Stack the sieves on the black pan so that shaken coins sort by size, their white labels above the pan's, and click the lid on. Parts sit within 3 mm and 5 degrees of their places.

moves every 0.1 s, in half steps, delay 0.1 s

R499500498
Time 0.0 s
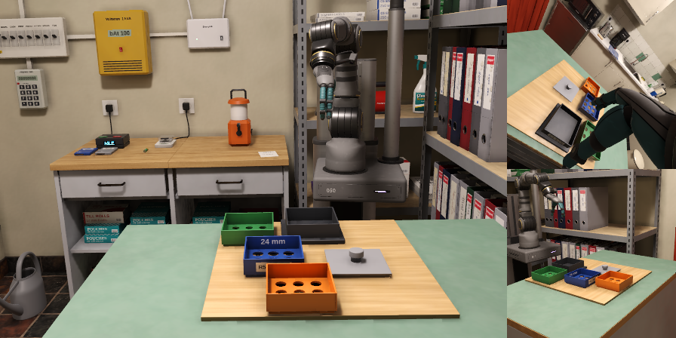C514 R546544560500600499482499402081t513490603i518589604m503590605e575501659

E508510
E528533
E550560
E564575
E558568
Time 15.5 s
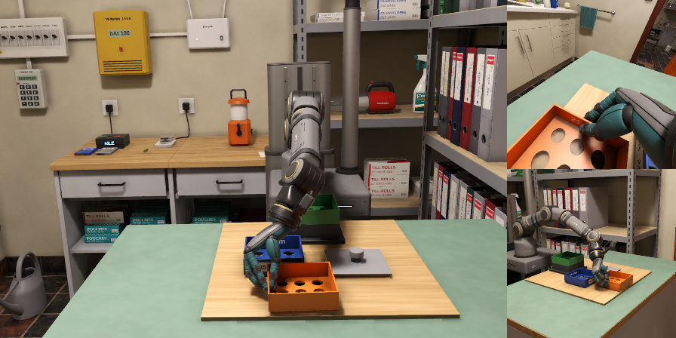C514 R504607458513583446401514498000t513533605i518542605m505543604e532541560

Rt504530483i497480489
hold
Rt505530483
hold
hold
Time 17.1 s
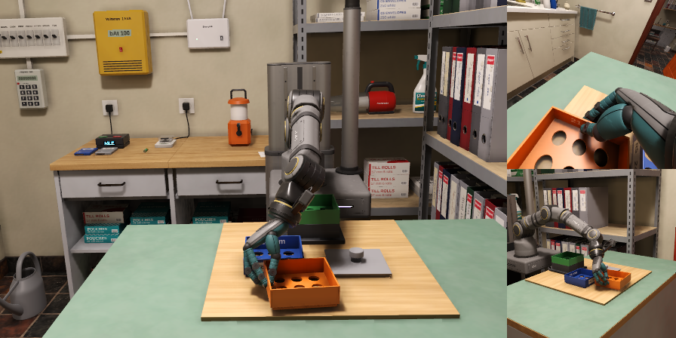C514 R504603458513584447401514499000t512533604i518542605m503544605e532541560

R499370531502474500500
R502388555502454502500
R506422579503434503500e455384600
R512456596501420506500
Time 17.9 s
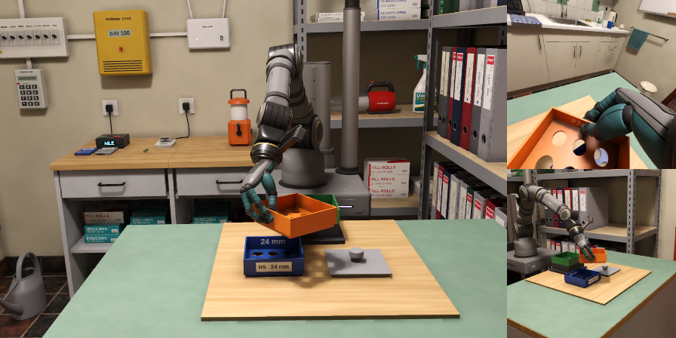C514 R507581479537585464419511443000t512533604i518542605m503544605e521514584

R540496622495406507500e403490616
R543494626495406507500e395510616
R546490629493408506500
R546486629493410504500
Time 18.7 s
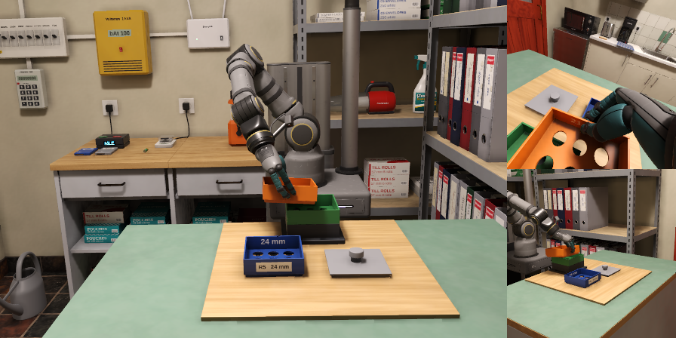C514 R520581517548588500493503400000t512533604i518542605m503544605e495515617

hold
hold
hold
hold
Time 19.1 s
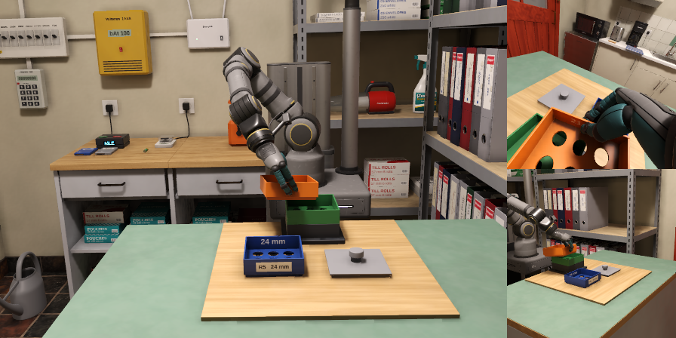C514 R521580520548588503500503400000t512533604i518542605m503545605e493517620

R510500498508514500500
R524502497512526499500
R544506496513526501500
R559510497
R557516497
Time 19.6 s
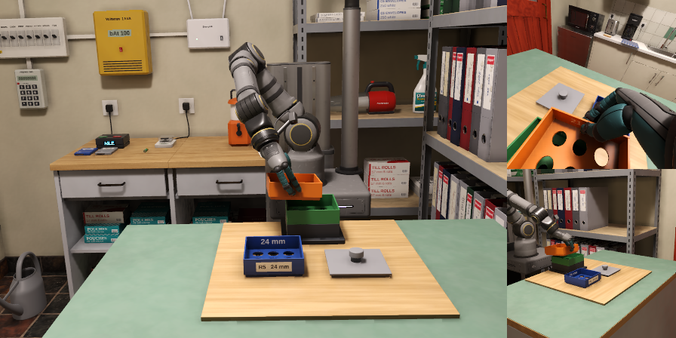C514 R523580520548587502490508401000t512533604i518542605m503545605e498513619

R545520498
R529520500
R516518500500500502500
R507514503
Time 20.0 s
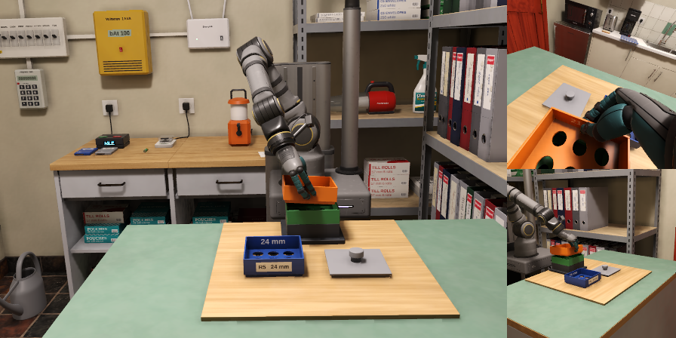C514 R531583520548588502487509401000t512533604i518542605m503545605e502510617

R503510505
R500512502506500501500
R502516500512500499500
R505514495514502499500
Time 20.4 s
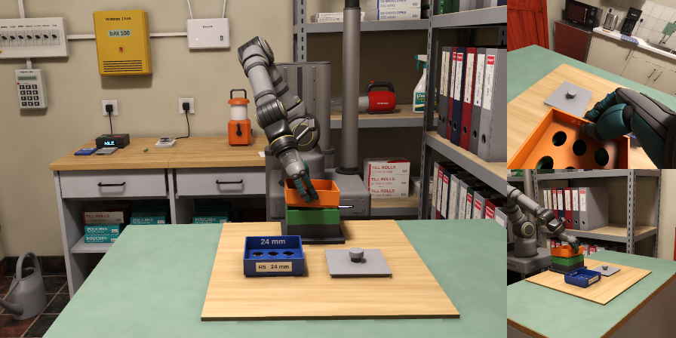C514 R532585520547588502487509401000t512533604i518542605m503545605e503510616

R507510494
R503508495505502493500
R497508497501502487500
R493508497499500488500
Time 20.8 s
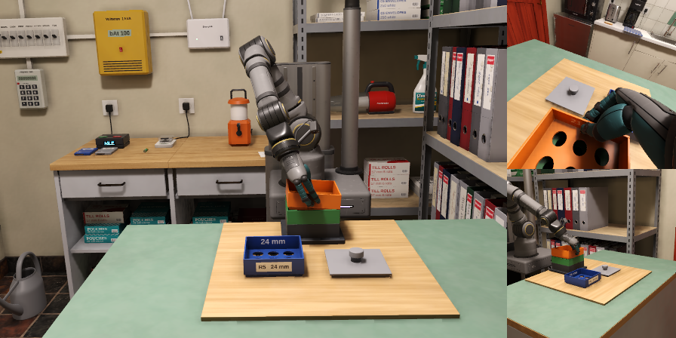C514 R533587520548587507486515402000t512533604i518542605m503545605e504510613

R493506497500498490500
R496502499
R496500499
hold
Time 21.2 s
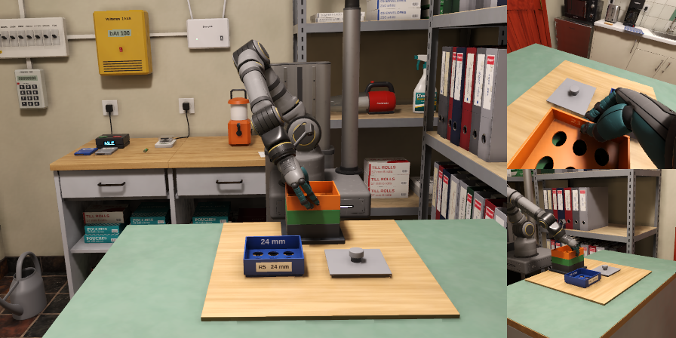C514 R532588520553584507488516402000t512533604i518542605m503545605e499513613

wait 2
Rt505523489i498485493m501493497
R500498500t502508497i499495498m500498499
R500496500t500499500i500501500m500501500
R500494500t500499500m500501500
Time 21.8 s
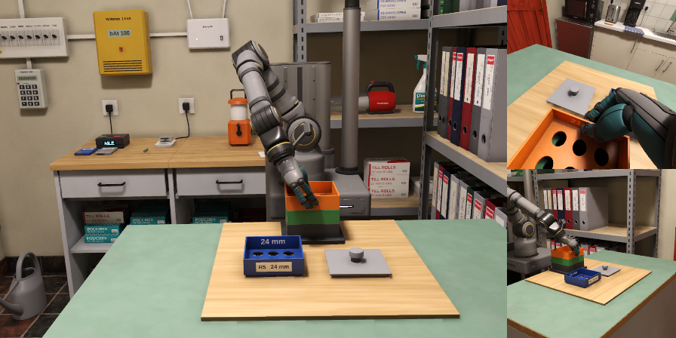C514 R532588520554584507488516402000t512532604i518542605m503545605e499513613

R500494500t500499500i500502500m500502500
R500492498t500499500i500502500m500503500
R500484498t500495500i500510501m500506500
R499474496500496502500t501491500i500512500m500509500
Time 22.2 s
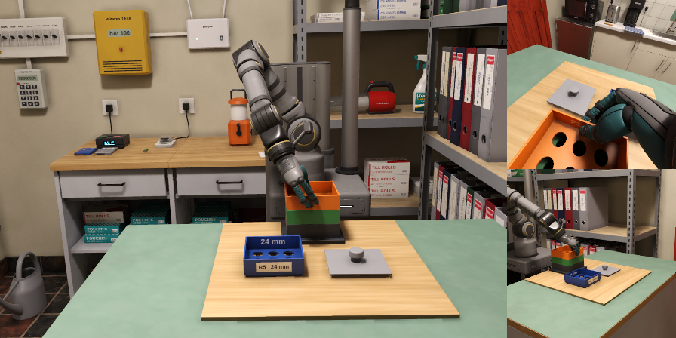C514 R532587520553584507488516402004t511530605i518545605m503548605e499513613

R499460480499480506500t501493500
R501454459499458513500
R502466438499432521500
R502490426496412528500
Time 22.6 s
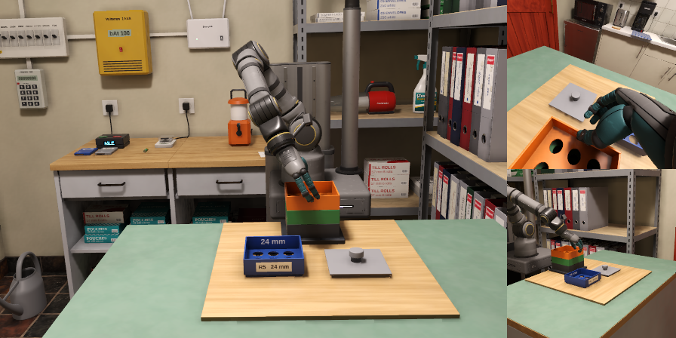C514 R532581517549586513500515401021t512522605i518556605m503556605e499513612

R501514424493400530500
R500530426489396531500
R497536433484396530500e498594375
R493538440481396527500
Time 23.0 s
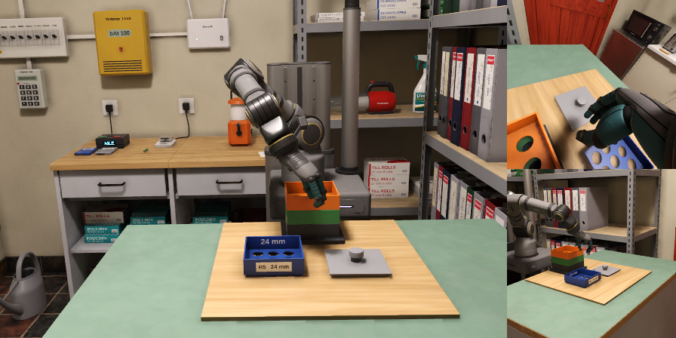C514 R532583506523593529547515413022t512522605i518556605m503556605e494524593

R487538450477394524500
R482538455474394520500
R475540463471394517500
R470542468470398513500
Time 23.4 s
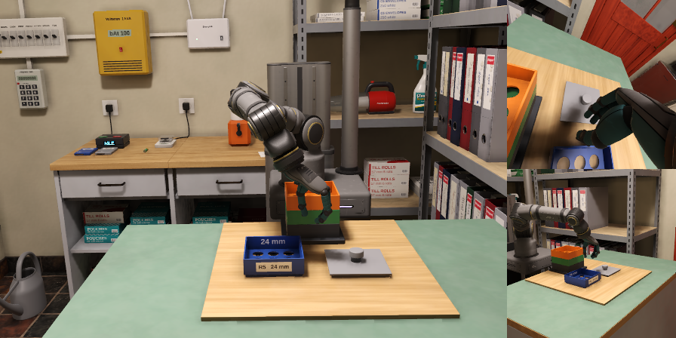C514 R529589497496597522586515450022t512522605i518556605m503556605e497538577

R470546474473412508500
R473546481479432505500
R481536490486458503500
hold
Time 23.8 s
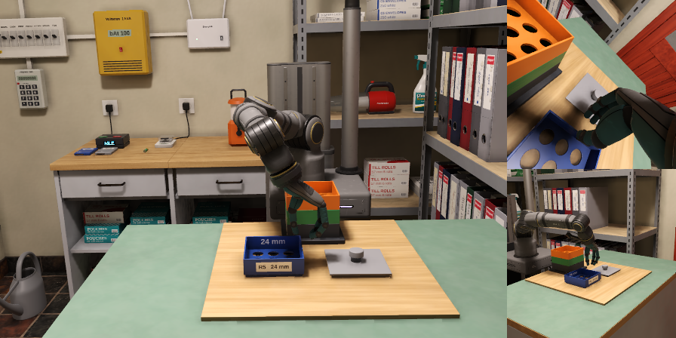C514 R524596493485599503599515492022t512522605i518556605m503556605e501546569

hold
hold
hold
hold
R500514498t500506500i500494500m500496500
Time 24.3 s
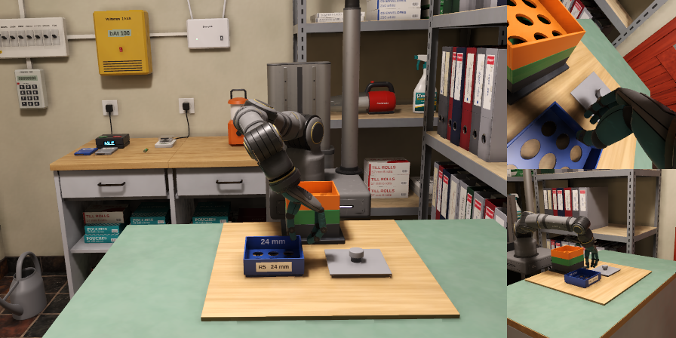C514 R523598492484599500599516497022t512522605i518556605m503556605e502548568

R500528498
R500540498t500506500i500494500m500496500
R500540500t500505500i500494500m500495500
R500534500t500505500i500494500
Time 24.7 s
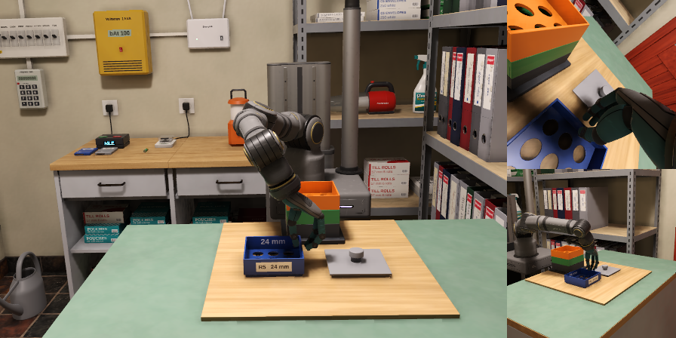C514 R523602492484599501599516497010t512528605i518550606m503552605e502549567

R500526500t500505500i500493500m500495500
R500516500t500505500i500494499m500495500
R500510500t500501500i500497499m500495500
Rm500495500
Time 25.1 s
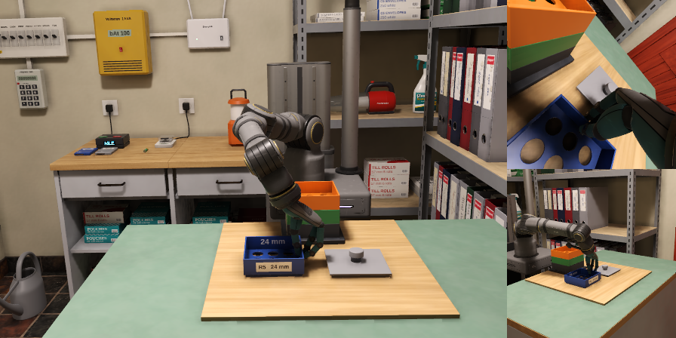C514 R524606492484599501599516497001t512531605i518544606m503546605e501551567

R500506500t502515495i499491497m501498499
Rt503527488i498484493m501495496
Rt505534481i497479489m501493494
hold
